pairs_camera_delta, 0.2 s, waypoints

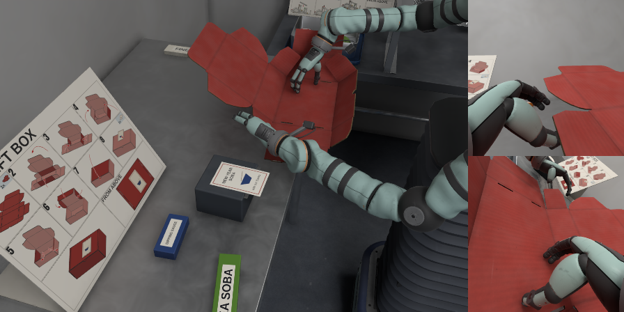R 223 -217 1352, 0 74 67, -83 37 -41, 63, tips 13 1 104, 18 77 105, 4 76 105. L 40 -90 1165, -28 -20 94, 82 46 34, 50, tips 12 -8 105, 17 -70 106, 3 -71 106. Base. Camera 1556, -1 -75 -67

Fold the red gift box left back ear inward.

R: position x=+2 y=+11 z=+10 rotation rx=-0.2 ry=+0.3 rz=-0.3 grip=+1 thumb thumb_x=+1 thumb_y=+3 thumb_z=+1 index index_x=+0 index_y=-1 index_z=+0 middle middle_x=+1 middle_y=+6 middle_z=+2 | L: position x=+10 y=-11 z=-4 rotation rx=-2.7 ry=-2.3 rz=+7.8 grip=+1 thumb thumb_x=+1 thumb_y=+1 thumb_z=+0 index index_x=+0 index_y=+0 index_z=+0 middle middle_x=+0 middle_y=+0 middle_z=+0 | base forward=+0 left=+0 turn_left=+0.0
